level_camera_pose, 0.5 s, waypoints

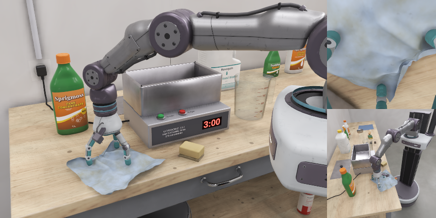R -144 447 711, 5 100 -2, -82 5 57, 103, tips 0 -57 124, 52 30 123, -49 28 123. Camera 461, 0 40 92, 100 1 0
R464612428505600498418505557103t500500500i500500500m500500500

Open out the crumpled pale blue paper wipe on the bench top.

R465612427506600498418506556119t500488500i511506499m486508499
